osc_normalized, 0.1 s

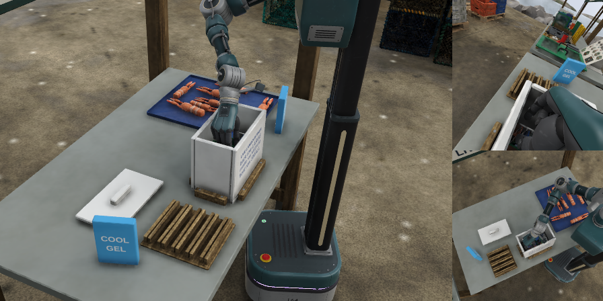R 290 258 175, -23 11 -97, 38 93 2, 14, tips 15 26 125, 15 67 126, 7 43 73, -10 40 66, -21 39 59. Base. Camera 316 1521 1063, 0 -81 -58, -100 -3 4

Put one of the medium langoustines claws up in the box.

[0.051, -0.045, 0.084, -0.005, 0.013, -0.001, 0.70, 0.000, 0.000, 0.000, 0.000, 0.000, 0.000, 0.000, 0.000, 0.000, 0.000, 0.000, 0.000, 0.000, 0.000, 0.000, 0.000, 0.000, 0.000]
